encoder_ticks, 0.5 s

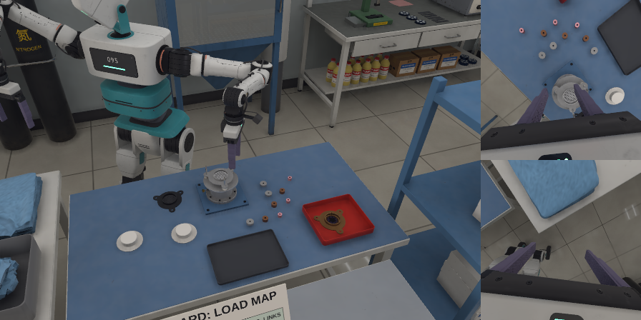R joints -26 130 23 115 -60 69 -144, 395 -321 227, 0 0 -100, 0 -100 0, 128. L joints 109 113 -99 116 87 -100 -78, 251 538 170, 1 0 -100, 99 15 0, 67. Torso joints 387. Base. Camera 1271 948 1068, -72 -27 -63, -35 94 0
1748,3522,2310,3356,1361,2827,413,128,3284,3333,921,3364,3040,909,1155,67,387,0,0,2048

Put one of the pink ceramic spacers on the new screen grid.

1746,3523,2310,3357,1359,2825,414,128,3194,3446,1010,3204,3025,924,877,67,388,0,0,2048
